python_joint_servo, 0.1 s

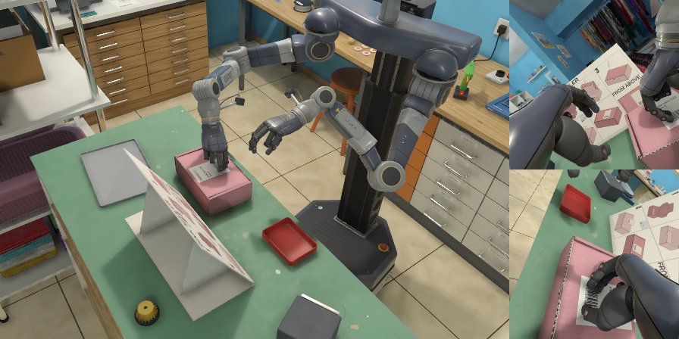R joints 47 74 -75 73 92 -69 -38, 578 -202 87, 0 0 -100, 53 85 0, 25, tips 15 27 124, 23 67 125, 6 67 124, -10 41 64, -21 39 58. L joints 4 53 -59 105 -6 -83 51, 540 -62 202, 53 -12 -84, -82 19 -54, 51, tips 15 -14 125, 23 -80 125, 7 -80 126, -10 -40 66, -21 -39 60. Torso joints 569. Base. Camera 1341 625 1068, -56 -49 -67, -68 73 3
right.servo_j([0.821, 1.294, -1.310, 1.269, 1.611, -1.204, -0.672])
right.gripper.move(0.025)
right.move_thumb(0.015, 0.027, 0.124)
right.move_index(0.023, 0.067, 0.125)
right.move_middle(0.006, 0.067, 0.124)
right.move_ring(-0.010, 0.041, 0.064)
right.move_little(-0.021, 0.039, 0.058)
left.servo_j([0.067, 0.922, -1.036, 1.834, -0.098, -1.452, 0.886])
left.gripper.move(0.051)
left.move_thumb(0.015, -0.014, 0.125)
left.move_index(0.023, -0.080, 0.125)
left.move_middle(0.007, -0.080, 0.126)
left.move_ring(-0.010, -0.040, 0.066)
left.move_little(-0.021, -0.039, 0.060)
torso.move(0.569)
base.move(0.000, 0.000, 0.000)

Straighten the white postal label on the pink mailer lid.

right.servo_j([0.816, 1.324, -1.288, 1.275, 1.623, -1.241, -0.650])
right.gripper.move(0.031)
right.move_thumb(0.015, 0.023, 0.125)
right.move_index(0.024, 0.071, 0.126)
right.move_middle(0.006, 0.071, 0.125)
right.move_ring(-0.010, 0.041, 0.065)
right.move_little(-0.021, 0.039, 0.059)
left.servo_j([0.066, 0.921, -1.037, 1.835, -0.100, -1.454, 0.887])
left.gripper.move(0.057)
left.move_thumb(0.015, -0.011, 0.125)
left.move_index(0.023, -0.082, 0.125)
left.move_middle(0.007, -0.082, 0.126)
